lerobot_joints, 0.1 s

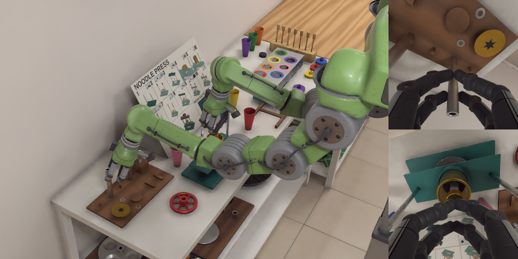R joints -18 -5 58 60 42 -131 -14, 538 -71 162, 18 -4 -98, 20 98 0, 0, tips 18 -2 145, 18 7 145, -18 4 145, -18 -4 145. L joints 0 31 18 48 141 92 93, 709 250 103, 34 20 -92, -50 87 0, 0, tips 18 8 145, 18 -7 144, -18 -14 147, -18 14 146. Torso joints 774. Base. Camera -119 1117 1216, 41 -67 -62, -85 -53 1
{"right_j1.pos": -18.3, "right_j2.pos": -5.1, "right_j3.pos": 58.5, "right_j4.pos": 60.0, "right_j5.pos": 42.5, "right_j6.pos": -131.5, "right_j7.pos": -13.7, "right_grip.pos": 0, "right_thumb_x.pos": 17.9, "right_thumb_y.pos": -2.0, "right_thumb_z.pos": 144.6, "right_index_x.pos": 18.4, "right_index_y.pos": 6.5, "right_index_z.pos": 144.8, "right_middle_x.pos": -18.4, "right_middle_y.pos": 4.3, "right_middle_z.pos": 145.4, "right_ring_x.pos": -18.4, "right_ring_y.pos": -4.3, "right_ring_z.pos": 145.0, "left_j1.pos": 0.4, "left_j2.pos": 30.8, "left_j3.pos": 18.4, "left_j4.pos": 47.7, "left_j5.pos": 141.3, "left_j6.pos": 91.8, "left_j7.pos": 93.0, "left_grip.pos": 0, "left_thumb_x.pos": 18.3, "left_thumb_y.pos": 7.7, "left_thumb_z.pos": 144.7, "left_index_x.pos": 18.4, "left_index_y.pos": -7.0, "left_index_z.pos": 143.9, "left_middle_x.pos": -18.4, "left_middle_y.pos": -13.8, "left_middle_z.pos": 146.6, "left_ring_x.pos": -18.4, "left_ring_y.pos": 13.7, "left_ring_z.pos": 146.4, "t1.pos": 774.0, "forward.pos": 0.0, "left.pos": 0.0, "turn_left.pos": 0.0}

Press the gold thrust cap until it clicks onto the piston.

{"right_j1.pos": -18.4, "right_j2.pos": -4.8, "right_j3.pos": 55.2, "right_j4.pos": 60.3, "right_j5.pos": 40.0, "right_j6.pos": -127.6, "right_j7.pos": -15.8, "right_grip.pos": 0, "right_thumb_x.pos": 18.1, "right_thumb_y.pos": 32.7, "right_thumb_z.pos": 116.8, "right_index_x.pos": 18.4, "right_index_y.pos": -41.1, "right_index_z.pos": 101.6, "right_middle_x.pos": -18.4, "right_middle_y.pos": -42.8, "right_middle_z.pos": 100.9, "right_ring_x.pos": -18.4, "right_ring_y.pos": 42.0, "right_ring_z.pos": 100.7, "left_j1.pos": 0.4, "left_j2.pos": 31.8, "left_j3.pos": 17.8, "left_j4.pos": 46.7, "left_j5.pos": 141.5, "left_j6.pos": 91.3, "left_j7.pos": 93.2, "left_grip.pos": 0, "left_thumb_x.pos": 18.3, "left_thumb_y.pos": 7.2, "left_thumb_z.pos": 144.5, "left_index_x.pos": 18.4, "left_index_y.pos": -6.5, "left_index_z.pos": 143.6, "left_middle_x.pos": -18.4, "left_middle_y.pos": -4.2, "left_middle_z.pos": 143.1, "left_ring_x.pos": -18.4, "left_ring_y.pos": 4.3, "left_ring_z.pos": 142.9, "t1.pos": 772.7, "forward.pos": 0.0, "left.pos": 0.1, "turn_left.pos": 0.0}
